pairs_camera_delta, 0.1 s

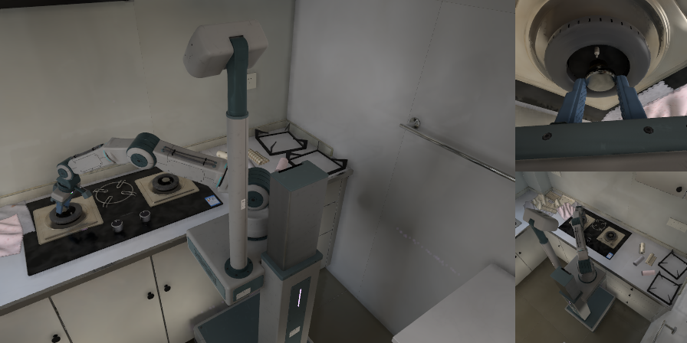R -783 143 1435, -43 69 57, -21 54 -81, 35. Base. Camera 996, 2 -83 -56

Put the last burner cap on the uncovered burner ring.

position x=+1 y=+4 z=+5 grip=-10 | base forward=+0 left=+0 turn_left=+0.0
